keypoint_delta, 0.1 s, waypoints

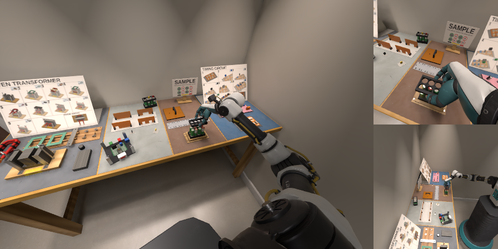R 81 446 525, -45 88 -15, -32 0 95, 30, tips 15 14 124, 15 74 126, 7 45 63, -11 43 56, -22 42 51. Base. Head -30 38. Camera 566, 3 67 74, 100 -4 0

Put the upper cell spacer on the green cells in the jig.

R500520500495500514505500486t501512499i501487498m500500501r500500500l501500500 B500500500 E505499
